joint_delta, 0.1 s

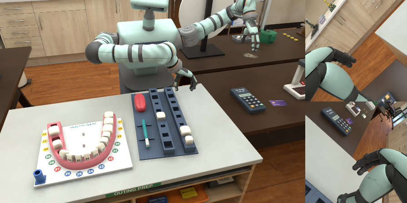R joints 113 43 -74 85 -85 70 142, 532 55 178, 0 0 -100, 11 99 0, 51, tips 13 7 105, 18 71 105, 3 71 105. L joints 100 123 -55 117 135 -93 52, 417 416 292, 0 0 -100, -100 0 0, 81, tips 13 10 103, 18 -89 104, 3 -90 105. Torso joints 149. Base. Camera 1345 -306 733, -79 21 -58, 26 97 0

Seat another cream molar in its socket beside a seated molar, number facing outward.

R504491498493498501503499t500500500i500501500m500500500 L500507490495500509484500 B501450500
